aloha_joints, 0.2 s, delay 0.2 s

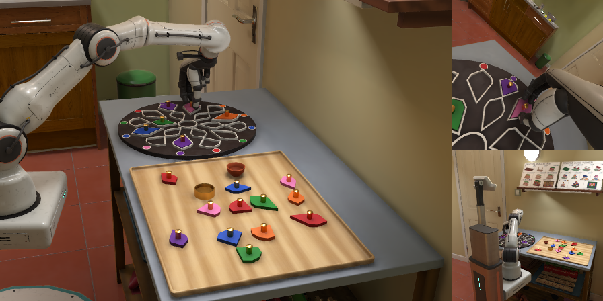R joints -36 49 52 13 86 -110, 560 536 46, 0 0 -100, -37 93 0, 33, tips 21 39 176, 34 94 178, 9 94 178, -14 58 89, -30 55 81. Torso joints 359. Base. Camera 508 -1400 789, 8 90 -43, 100 -8 2
[-0.635, 0.864, 0.903, 0.226, 1.493, -1.923, 0.24, 0.021, 0.039, 0.176, 0.034, 0.094, 0.178, 0.009, 0.094, 0.178, -0.014, 0.058, 0.089, -0.030, 0.055, 0.081, 0.359, 0.000, 0.000, 0.000]

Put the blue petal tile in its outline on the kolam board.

[-0.635, 0.856, 0.888, 0.213, 1.516, -1.917, 0.24, 0.021, 0.039, 0.177, 0.034, 0.094, 0.178, 0.009, 0.094, 0.178, -0.014, 0.057, 0.093, -0.030, 0.055, 0.084, 0.360, 0.000, 0.000, 0.000]
